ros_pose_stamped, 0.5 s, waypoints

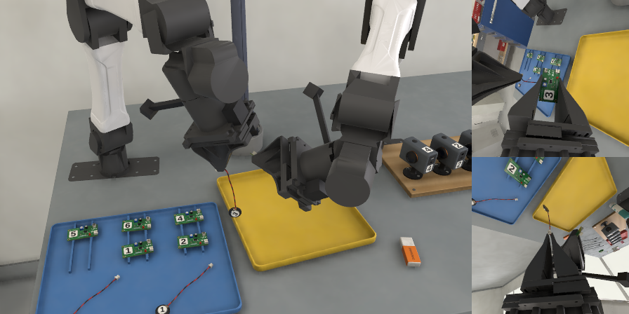R 323 -82 185, 2 42 -91, -85 48 20, 5. L 299 -5 166, -37 -73 -57, -20 66 -72, 29. Camera 903 -124 619, -81 10 -58, 12 99 0
right_pose: {position: {x: 0.3227, y: -0.0819, z: 0.1854}, orientation: {x: -0.476, y: 0.853, z: 0.183, w: 0.116}}
right_gripper: {position: 0.0048}
left_pose: {position: {x: 0.2992, y: -0.0050, z: 0.1663}, orientation: {x: 0.012, y: -0.886, z: 0.410, w: 0.215}}
left_gripper: {position: 0.0291}

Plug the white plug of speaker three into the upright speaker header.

right_pose: {position: {x: 0.2862, y: -0.0317, z: 0.2107}, orientation: {x: -0.706, y: 0.652, z: 0.219, w: 0.170}}
right_gripper: {position: 0.0000}
left_pose: {position: {x: 0.2992, y: -0.0051, z: 0.1664}, orientation: {x: 0.012, y: -0.886, z: 0.410, w: 0.215}}
left_gripper: {position: 0.0191}
